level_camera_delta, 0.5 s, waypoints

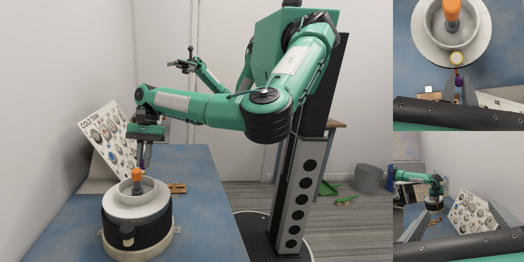R -94 39 1161, -41 8 -91, -90 -21 38, 110. L -155 311 580, -5 94 -34, -99 0 17, 13. Base. Camera 471, 1 32 95, 100 -4 0

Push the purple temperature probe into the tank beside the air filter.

R499500500 L499516500500500501487 B500500500
